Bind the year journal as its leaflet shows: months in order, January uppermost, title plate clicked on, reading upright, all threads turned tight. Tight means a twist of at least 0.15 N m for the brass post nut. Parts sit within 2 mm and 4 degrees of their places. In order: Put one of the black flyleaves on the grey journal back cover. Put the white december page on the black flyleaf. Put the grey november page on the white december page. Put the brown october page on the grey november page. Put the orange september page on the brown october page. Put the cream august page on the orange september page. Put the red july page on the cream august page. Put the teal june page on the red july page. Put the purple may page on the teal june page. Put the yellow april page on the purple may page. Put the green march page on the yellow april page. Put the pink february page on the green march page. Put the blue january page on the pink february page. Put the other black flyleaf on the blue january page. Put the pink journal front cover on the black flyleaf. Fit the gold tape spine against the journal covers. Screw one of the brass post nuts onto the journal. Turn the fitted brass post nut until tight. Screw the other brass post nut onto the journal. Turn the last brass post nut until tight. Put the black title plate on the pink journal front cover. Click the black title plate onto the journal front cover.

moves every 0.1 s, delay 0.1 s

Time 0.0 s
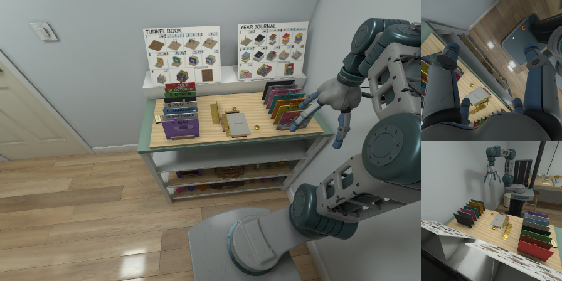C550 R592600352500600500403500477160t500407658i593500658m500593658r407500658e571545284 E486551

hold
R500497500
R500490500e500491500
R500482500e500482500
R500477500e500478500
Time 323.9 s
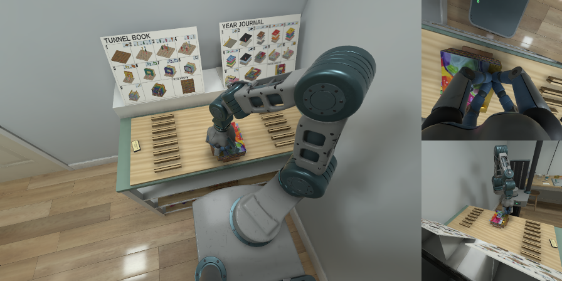C557 R511660345500600501408499540006t500488654i513500655m500513655r488500655e552546311 E490558

R500508501500531500500
R500508501500532500500
R500508501500532500500
R500507501499527500500
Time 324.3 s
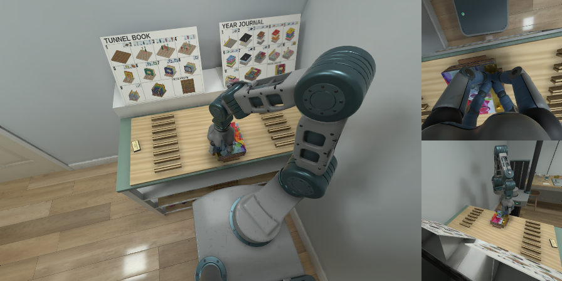C557 R511660345500600501435499576006t500488654i513500655m500513654r488500655e552546311 E490558

R500507501500519500500
R500508501500513500500
R500508501500511500500
R500500501500499500500
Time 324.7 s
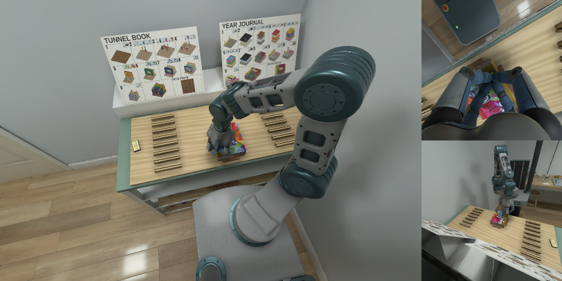C557 R511660345500600501457499590006t500488654i513500655m500513654r488500655e552547311 E490558

hold
hold
hold
hold
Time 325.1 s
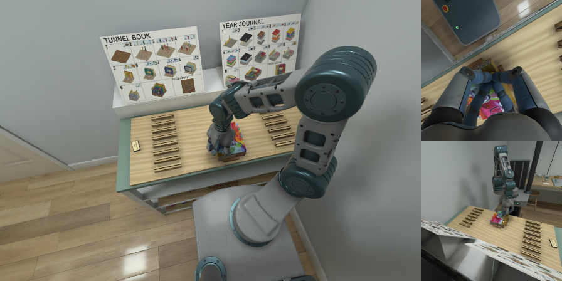C557 R511660345500600501454499589006t500488655i513500655m500513655r488500655e552546310 E490558

hold
R500503501500503500500
R500505501500507500500
R500507501500508500500
R500507501500508500500
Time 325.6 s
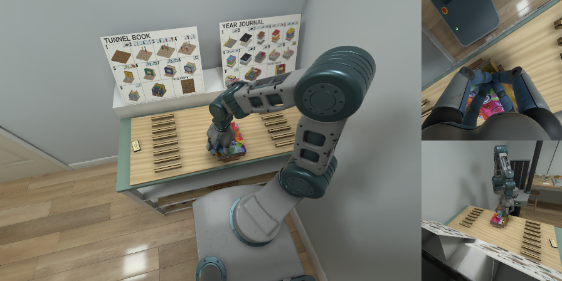C557 R511660345500600501460499592006t500488654i513500655m500513655r488500655e552546311 E490558

R500508501
hold
R500508501500501500500
hold
hold
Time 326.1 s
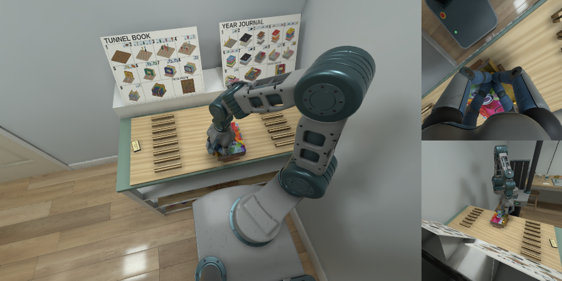C557 R511660345500600501465499594006t500488654i513500655m500513655r488500655e552546311 E490558

R500503501t500505497i488500493m500489493r512500493
R499499501t500493501i502500499m500502499r498500499
R495493504t500477503i521500502m500521502r478500502
R488487507500500500500t500470503i530500503m500530503r469500503
R474490507t500475502i528500503r471500503
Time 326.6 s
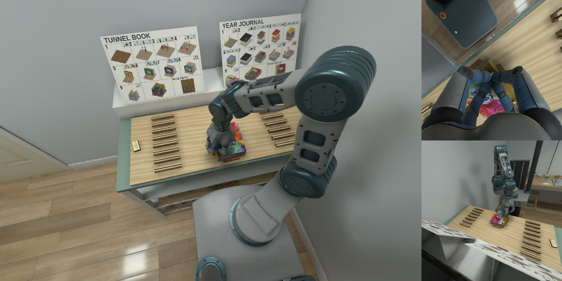C557 R509658346500600501465499594027t500475656i521500655m500521655r479500655e552546310 E490558

R461495508500499500500r483500501
R453500508t500496500
R450502507500499500500r498500500
R449504506500499500500m500501500
